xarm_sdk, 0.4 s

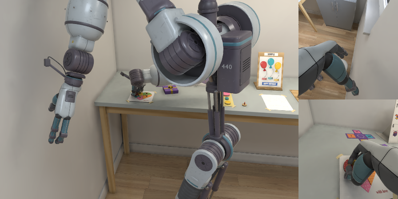R 647 -266 7, 38 -2 -92, 12 -99 7, 0, tips 25 46 133, 27 74 135, 9 55 83. L 364 512 272, 58 18 -80, 75 -51 42, 119, tips 21 14 152, 30 -130 154, 6 -130 154. Base. Camera -440 938 788, 56 -69 -45, -79 -62 -2
right.set_servo_cartesian([647.3, -266.3, 6.7, 175.9, -22.1, 8.2])
right.set_gripper_position(0)
right.move_thumb(25.1, 45.9, 133.2)
right.move_index(26.8, 73.5, 135.2)
right.move_middle(8.8, 54.5, 82.9)
left.set_servo_cartesian([364.3, 512.4, 272.3, 152.0, -25.6, 68.5])
left.set_gripper_position(850)
left.move_thumb(21.4, 13.5, 151.9)
left.move_index(29.9, -129.6, 153.6)
left.move_middle(5.8, -130.1, 154.5)
base.move(0.0, 0.0, 0.0)

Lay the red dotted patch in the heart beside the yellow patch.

right.set_servo_cartesian([648.7, -263.1, 5.7, 176.6, -22.4, 7.9])
right.set_gripper_position(1)
right.move_thumb(25.4, 47.6, 132.6)
right.move_index(27.2, 70.8, 133.7)
right.move_middle(8.9, 54.5, 83.0)
left.set_servo_cartesian([364.7, 512.6, 272.0, 152.0, -25.6, 68.5])
